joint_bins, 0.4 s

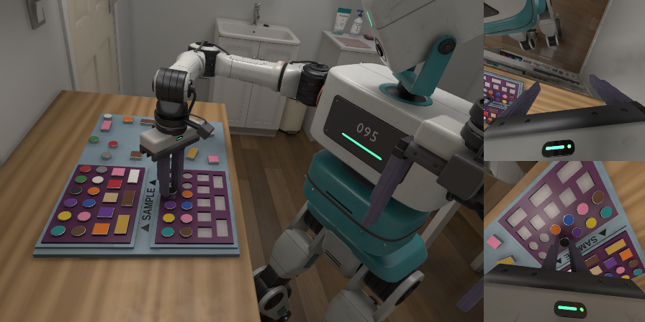R joints 87 53 -79 107 -90 99 -54, 444 -249 45, 0 0 -100, 95 31 0, 24. L joints 146 51 -105 112 133 -104 62, 320 220 264, 0 0 -100, 0 100 0, 128. Torso joints 303. Base. Camera 690 287 562, -53 -62 -58, -82 55 15

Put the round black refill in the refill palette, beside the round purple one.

126 128 127 128 126 126 128 29 128 128 128 128 128 128 128 255 128 128 128 128
